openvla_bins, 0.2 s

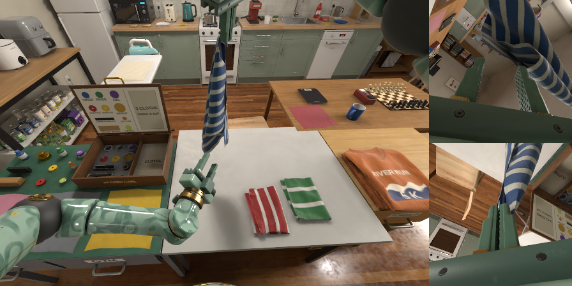R 28 -258 416, -1 40 91, -71 65 -29, 2. L -15 63 571, 34 -66 66, -49 -73 -48, 41. Base. Head 0 46. Camera 1523, 0 -70 -72

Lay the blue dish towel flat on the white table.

128 128 128 128 128 128 1 129 129 130 138 109 145 94 128 128 128 128 128
